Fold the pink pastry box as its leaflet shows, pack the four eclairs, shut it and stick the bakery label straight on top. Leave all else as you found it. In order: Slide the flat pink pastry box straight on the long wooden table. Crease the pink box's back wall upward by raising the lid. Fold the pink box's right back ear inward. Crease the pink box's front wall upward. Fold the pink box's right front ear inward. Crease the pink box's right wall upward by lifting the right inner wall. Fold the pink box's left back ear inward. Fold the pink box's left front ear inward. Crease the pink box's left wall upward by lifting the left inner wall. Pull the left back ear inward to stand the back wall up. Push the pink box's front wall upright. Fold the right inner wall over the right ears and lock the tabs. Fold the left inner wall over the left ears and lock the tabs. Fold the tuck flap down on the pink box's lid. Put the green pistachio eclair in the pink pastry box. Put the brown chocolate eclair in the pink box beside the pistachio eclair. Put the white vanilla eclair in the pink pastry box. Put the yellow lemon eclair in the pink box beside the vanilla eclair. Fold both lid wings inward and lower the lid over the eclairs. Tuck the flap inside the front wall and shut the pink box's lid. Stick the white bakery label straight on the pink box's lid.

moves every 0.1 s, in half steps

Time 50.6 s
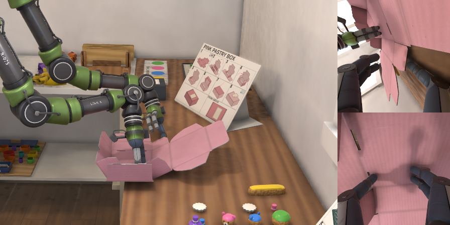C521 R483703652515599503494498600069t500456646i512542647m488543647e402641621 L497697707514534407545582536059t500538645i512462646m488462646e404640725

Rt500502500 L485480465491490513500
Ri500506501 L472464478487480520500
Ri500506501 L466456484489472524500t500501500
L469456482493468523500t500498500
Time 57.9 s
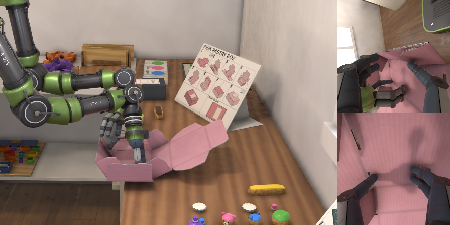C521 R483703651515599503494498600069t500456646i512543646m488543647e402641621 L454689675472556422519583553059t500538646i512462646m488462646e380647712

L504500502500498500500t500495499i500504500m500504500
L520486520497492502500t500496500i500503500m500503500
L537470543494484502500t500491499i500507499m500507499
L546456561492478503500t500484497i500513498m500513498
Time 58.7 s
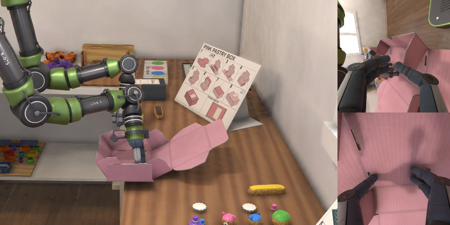C521 R483703651515599503494498600069t500456646i512543646m488543647e402641621 L461679691487552416509585551005t500508638i512486642m488486642e383647714

L466512603502478492500t500510507i500497504m500496504
L452536607504478488500t500507505i500496503m500496503
L449548606506480487500t500513506i500492504m500493504
L450562601504482488500
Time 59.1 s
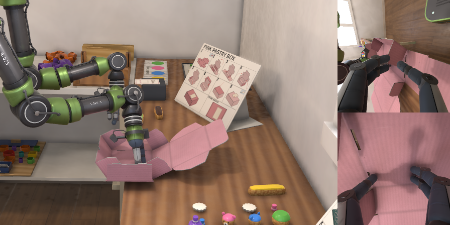C521 R483703652515599503494498600069t500456645i512543646m488543647e402641621 L454684708501554416508584554017t500517644i512483646m488483645e374647714

L454574591504484488500t500505502
R499526498t500497501 L459590581502488489500
L465596568502490492500
L477574546501494494500
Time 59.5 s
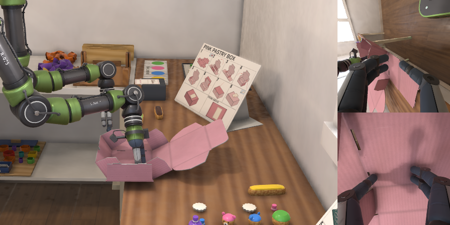C521 R483703652516599503494498600069t500456645i512543646m488543647e402641621 L447697721510554416509583554022t500520645i512481646m488482646e369648712

Ri500513501 L487544525
hold
hold
hold
hold
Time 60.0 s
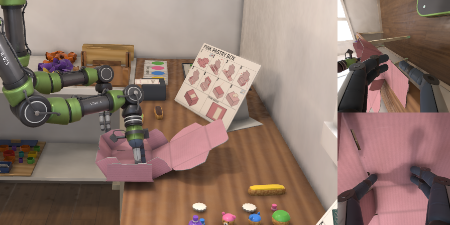C521 R483703652516599503494498600069t500456646i512543646m488543647e402641621 L446701723511554417509583555022t500520645i512481646m488482646e368648711

L506526494
L512548490
L531550492502500499500
Ri500514501 L550532496502500496500
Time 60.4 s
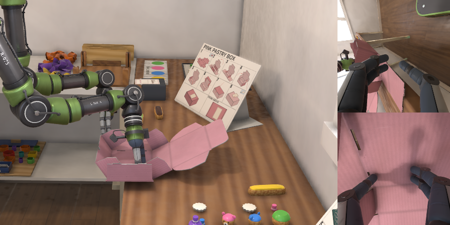C521 R483703652516599503494498600069t500456646i512543646m488543647e402641621 L447706722511554417509583555022t500520645i512481646m488482646e370648712

L565512501501500494500
L567502500501500494500
L550488501502500496500
L531474499505500497500
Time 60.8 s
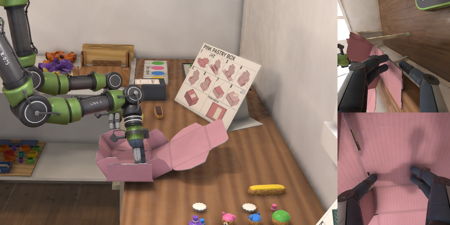C521 R483703652515599503494498600069t500456646i512543646m488543647e402641621 L457707723512554417512582555022t500520645i512481646m488482646e376647716

L513464499506498498500
L506460498506498498500
L516470499506498498500
Ri500515501 L532484501505500497500
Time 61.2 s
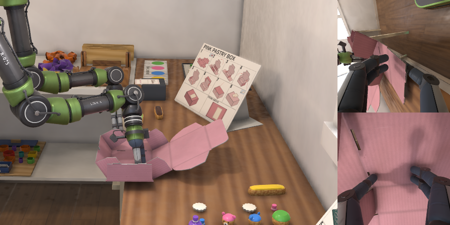C521 R483703652516599503494498600069t500456646i512543646m488543647e402641621 L459702723514557419512580558022t500520645i512481646m488482646e375647715

L546494501507500496500
L550500501507500496500
L553502502508498495500
L554504499511496495500
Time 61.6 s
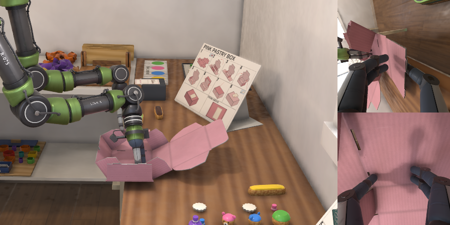C521 R483703652515599503494498600069t500456646i512543646m488543647e402641621 L466701723515560421514578561022t500520645i512481646m488482646e379647717

L556506498515496493500
L554508499516496495500i500504500m500503500
L540510496514496496500m500504500
L524512497513496499500i500505500
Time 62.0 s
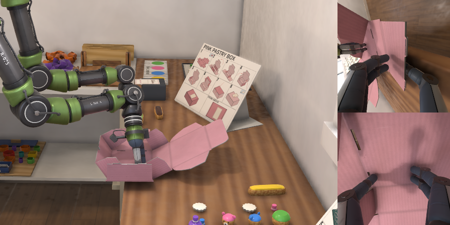C521 R483703652516599503494498600069t500456646i512543646m488543647e402641621 L474702723518565426515572567017t500517644i512483646m488483646e383646718

Li500505500m500504500
Li500505500m500504500
Ri500516501 Li500505500m500504500
Li500500499m500504500
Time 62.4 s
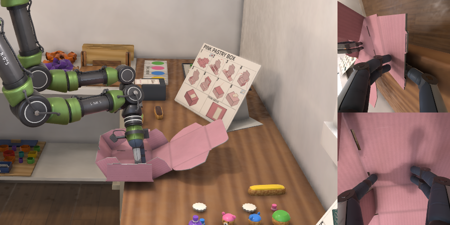C521 R483703652516599503494498600069t500456646i512543646m488543647e402641621 L475702723520568429514570570011t500515644i512487647m488488646e383646718

Li500499500m500504501
Lm500504501
Lm500505500
Lt500503501i500501499m500501499
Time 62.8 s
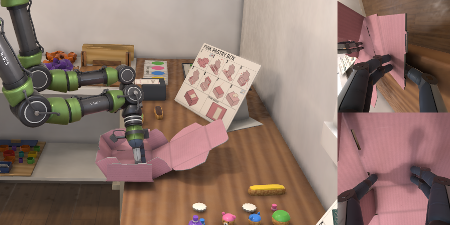C521 R483703651516599503494498600069t500456646i512543647m488543647e402641621 L475702723520568429514570570008t500515644i512486647m488493647e383647718

Lt500496499i500507497m500506497
Lt500488496i500513495m500511494
Rt500496500 Lt500484493i500516494m500515493
Li500515494m500513494
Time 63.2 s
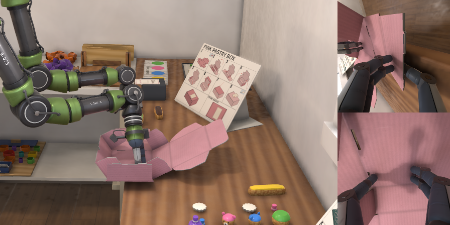C521 R483703652515599503494498600069t500456645i512543646m488543647e402641621 L475703722520567429514570570002t500512643i512489646m488495645e383647718

Lt500485494i500515494m500513494
Lt500486494
L500502500504500500500m500514494
L501504497516496499500i500515493m500514493
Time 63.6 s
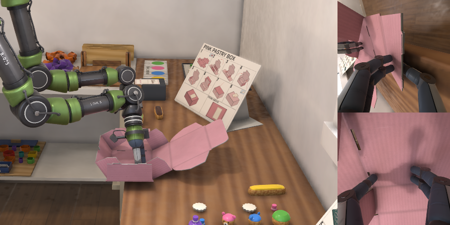C521 R483703651515599503494497600069t500456645i512543647m488543647e402641621 L475703722520568429514569571001t500511643i512489646m488495646e383647718

Rt500496501 L500502496531492497500
L500502493541490497500
L500502493547488496500
Ri500516501 L499502491548486493500
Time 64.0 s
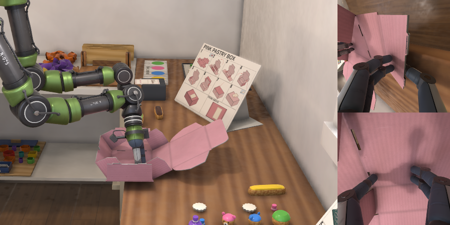C521 R483703651516599503494498600069t500456645i512543647m488543647e402641621 L475702722524580445511554583004t500512644i512488645m488495646e378647715

L500500488551486491500
L500500488550484489500
L499500487552484488500
Rt500495501 L499500487549482488500
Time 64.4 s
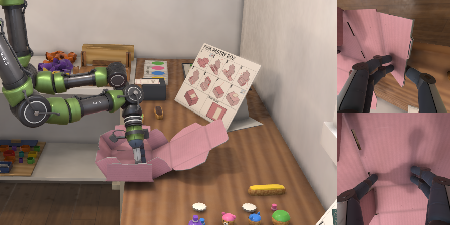C521 R483703651516599503494497600069t500457646i512543647m488543647e402641621 L475700720532589469507531595004t500512644i512488645m488495646e372647713

Ri500516500 L499500484549482488500
L500498481547482489500
Rt500494500 L500496474541484490500
L502494463528488492500
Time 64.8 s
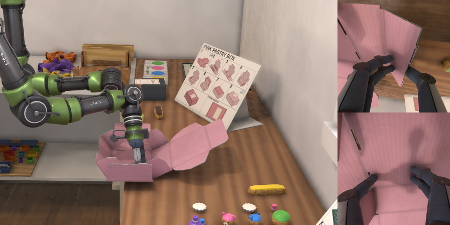C521 R483703651516599503494498600069t500456646i512543647m488543647e402641621 L475698717539592492499509600002t500512644i512490644m488496645e368648712

L504494450511496495500
Ri500516500 L504502443498500497500t500484492i500512496m500512494
L503512438492504498500
L502516451i500507498m500512494
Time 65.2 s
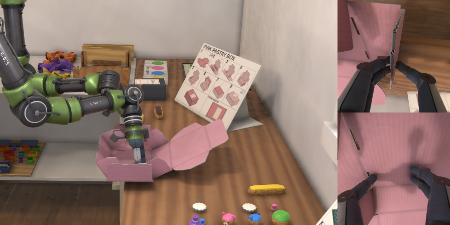C521 R483703652516599503494498600070t500455645i512542646m488543647e402641621 L475697710541591493499508600000t500510642i512496643m488495646e369648713

L502514470m500515493
L501492487t500488495m500518491
Ri500517500 L502470492m500520489
L500454486494502499500
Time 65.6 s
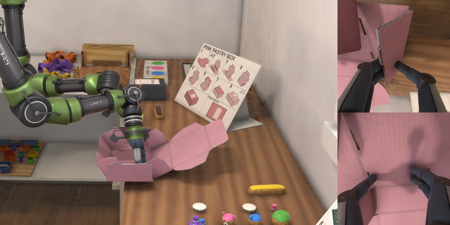C521 R483703652515599503494498600070t500455645i512542646m488543647e402641621 L475696708541591492500508600000t500510642i512496644m488494647e369648713

Rt500496501 L501446476491502494500
L502446466488504489500
L502450458485506488500
L503456453481508486500
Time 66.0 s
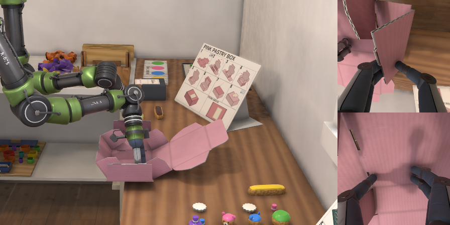C521 R483703652516599503495498600071t500455646i512543646m488543647e402641621 L475686704545588487503513599000t500511642i512496644m488493647e367647713

L504462450480510487500
L504476457484508489500
Rt500497501 Lt500486495i500509495m500517491
hold
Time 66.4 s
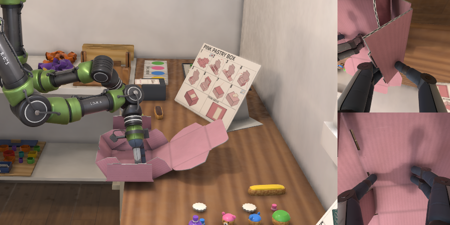C521 R483703652516599503495498600071t500455646i512544646m488543647e402641621 L475681699549585480507519598000t500510641i512496644m488492648e366647713

Ri500516501
hold
Rt500497500i500514501
Rt500498500i500508501m500499500 L502514503499500503500t500489496i500507496m500515492
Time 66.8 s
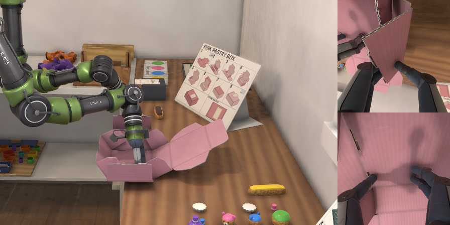C521 R483703652516599503495498600071t500455646i512545647m488543647e402641621 L475681698550585480507519598000t500510641i512495644m488492648e366647713

Rt500503500i500499501m500497500 L501516521504496507500t500498500i500497499m500503496
Rt500507499i500494500m500494499 L503524541509494511500t500509504i500487502m500490499
L502528556513490513500t500513504i500484502m500486499
Rt500506500m500498500 L500534564518490513500t500515504i500484503m500485500
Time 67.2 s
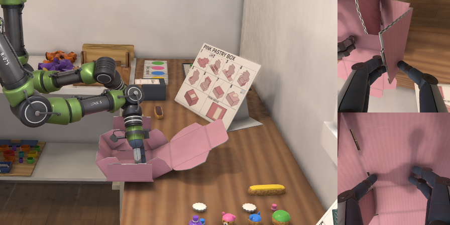C521 R483703652516599503495498600068t500456645i512546646m488538646e402641621 L475684705545588486503514599018t500519645i512484646m488484646e367648713

Rt500504501i500494501m500501501 L500540564520488513500t500511502i500491501m500491500
Rt500503501i500495501m500503501 L498530553519492511500t500507501i500493501m500493500
L498506537t500503500i500496500m500497500
Rt500502501i500496501m500502500 L495468522t500503500i500495500m500495500
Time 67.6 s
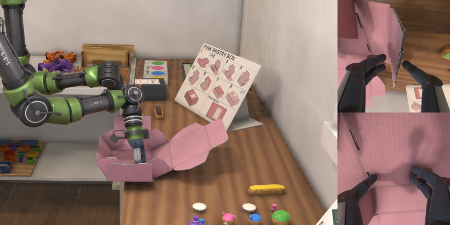C521 R483703652516599503495498600070t500455645i512545645m488540647e402641621 L475688713541591496498505600035t500527646i512475647m488475647e369648713

L492430510i500496500
L504418495497500507500t500497499i500502500m500502500
Rt500502501m500501500 L524434475489502516500t500489497i500509498m500508498
L549460457482504528500t500494500i500505500m500505500
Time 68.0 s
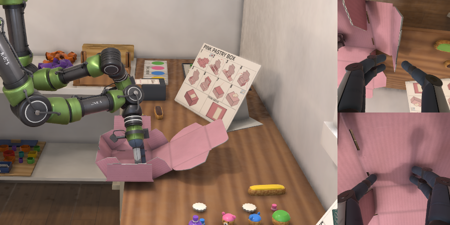C521 R483703652516599502495498600071t500455645i512545645m488541647e402641621 L476677712537593494499507600028t500522644i512478646m488478646e372648712

Ri500498502m500501500 L561478447478506536500t500497499i500503499m500503499
L566482444476506537500t500491497i500507498m500507498
L567482441476506537500t500498500i500501500m500501500
Ri500498501 L568496447480506536500t500494498i500505499m500504499
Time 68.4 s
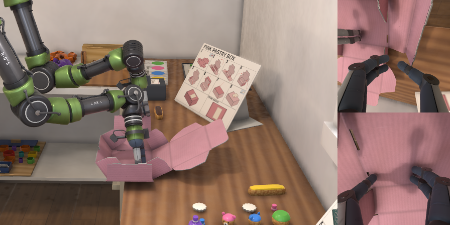C521 R483703652516599503495498600071t500455645i512545645m488542647e402641621 L485674703517597481499520598018t500517643i512482645m488482645e393645709

L575524457486504537500t500506503i500497502m500497502
L581548467492502536500t500505502i500497501
L584564472497500535500
L570556476498500527500
